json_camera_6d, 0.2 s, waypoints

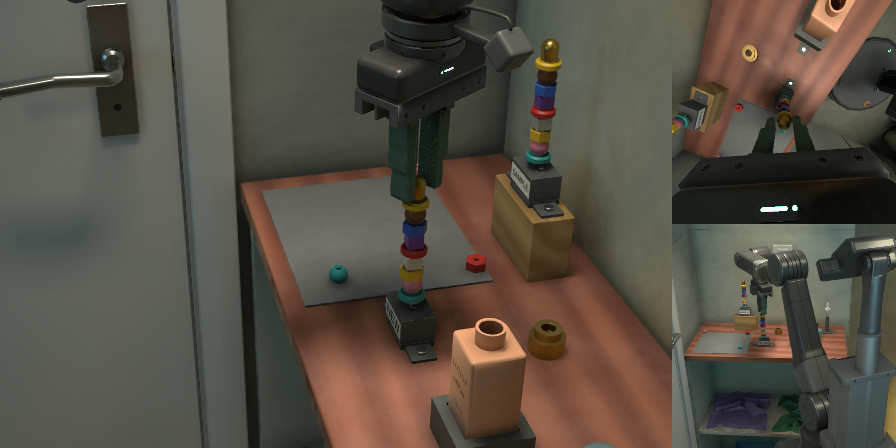R 68 -38 933, -1 85 52, -69 37 -62, 25. Camera 1468, 0 -86 -51
{"arm": {"position": [0.068, -0.038, 0.933], "rotation": [0.720, 0.367, -0.589, -0.694, 0.368, -0.619], "gripper": 0.025}}

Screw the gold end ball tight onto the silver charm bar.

{"arm": {"position": [0.068, -0.038, 0.933], "rotation": [0.998, -0.017, 0.063, 0.062, 0.516, -0.854], "gripper": 0.025}}
